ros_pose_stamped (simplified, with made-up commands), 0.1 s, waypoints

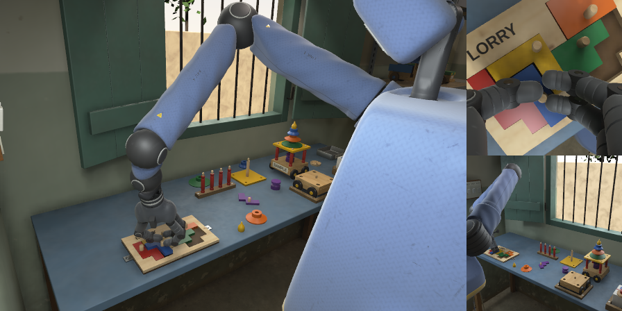R 577 199 34, 17 -27 -95, -68 -73 9, 0, tips 0 -13 158, 15 7 159, -15 12 160. Camera -105 616 619, 65 -66 -36, -70 -72 5
pose: {position: {x: 0.5769, y: 0.1992, z: 0.0338}, orientation: {x: 0.921, y: -0.354, z: 0.130, w: 0.097}}
gripper: {position: 0.0001}
thumb: {thumb_x: 0.0000, thumb_y: -0.0131, thumb_z: 0.1580}
index: {index_x: 0.0152, index_y: 0.0070, index_z: 0.1586}
middle: {middle_x: -0.0152, middle_y: 0.0121, middle_z: 0.1602}

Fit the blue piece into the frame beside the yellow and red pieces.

pose: {position: {x: 0.5787, y: 0.1992, z: 0.0294}, orientation: {x: 0.921, y: -0.354, z: 0.130, w: 0.097}}
gripper: {position: 0.0000}
thumb: {thumb_x: 0.0000, thumb_y: -0.0107, thumb_z: 0.1569}
index: {index_x: 0.0152, index_y: 0.0077, index_z: 0.1586}
middle: {middle_x: -0.0152, middle_y: 0.0074, middle_z: 0.1580}
